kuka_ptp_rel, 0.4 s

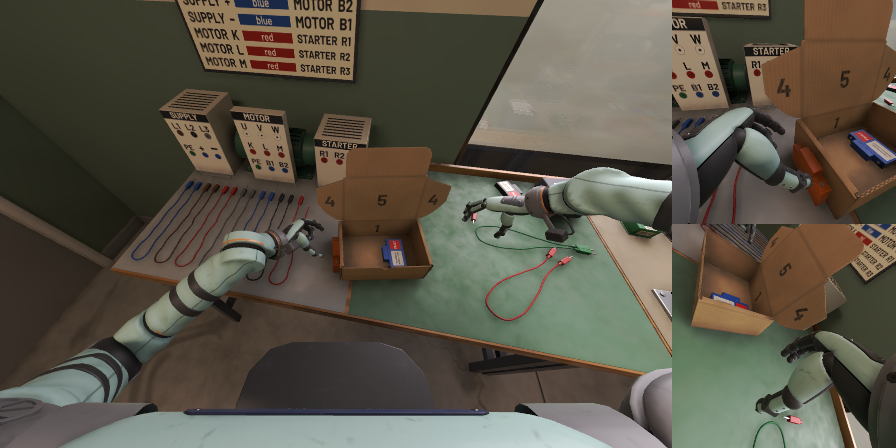R joints 67 96 -88 107 130 -33 -33, 432 -368 978, 0 0 -100, 70 72 0, 66, tips 13 0 104, 18 79 106, 3 78 105. L joints 17 34 -35 125 43 -67 92, 404 40 950, 2 -71 -71, -100 -3 0, 44, tips 13 -1 104, 13 -78 105, 5 -37 63. Torso joints 314. Base. Head 0 50. Camera 99 -1 1435, 59 0 -80, 0 -100 0

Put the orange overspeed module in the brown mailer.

R: PTP_REL {A1 -0.03, A2 0.01, A3 0.02, A4 -0.03, A5 0.07, A6 -0.01, A7 -0.08}
R: GRIP(66.3)
L: PTP_REL {A1 -0.33, A2 -1.76, A3 -1.17, A4 -1.92, A5 -2.25, A6 1.33, A7 -0.84}
L: GRIP(42.5)
L: SET_thumb({thumb_x 0.1, thumb_y -1.4, thumb_z 0.0})
L: SET_index({index_x -0.4, index_y 0.6, index_z -0.1})
